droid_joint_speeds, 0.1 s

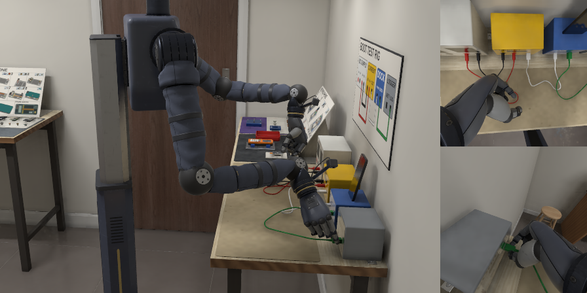R joints 2 22 -14 92 -25 -88 129, 473 -417 46, 45 -16 -88, -27 -96 4, 1, tips 12 36 123, 16 59 126, 7 45 63, -10 43 56, -22 41 51. L joints 49 16 -57 74 66 -89 61, 490 9 151, -69 -39 -61, -65 -2 76, 11, tips 15 -28 125, 15 -65 126, 7 -43 74, -10 -40 66, -22 -39 59. Torso joints 837. Base. Camera -112 -1486 685, 22 93 -30, 97 -23 1

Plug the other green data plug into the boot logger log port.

[-0.09, 0.00, 0.01, 0.11, -0.02, -0.04, 0.01, 1.00, -0.003, -0.016, 0.011, -0.005, 0.016, 0.010, 0.000, 0.000, 0.000, 0.000, 0.000, 0.000, 0.000, 0.000, 0.000, -0.01, 0.02, 0.00, 0.05, 0.00, 0.00, 0.02, 0.89, 0.000, 0.000, 0.000, 0.000, 0.000, 0.000, 0.000, 0.000, 0.000, 0.000, 0.000, 0.000, 0.000, 0.000, 0.000, 0.000, 0.000, 0.000, 0.00]
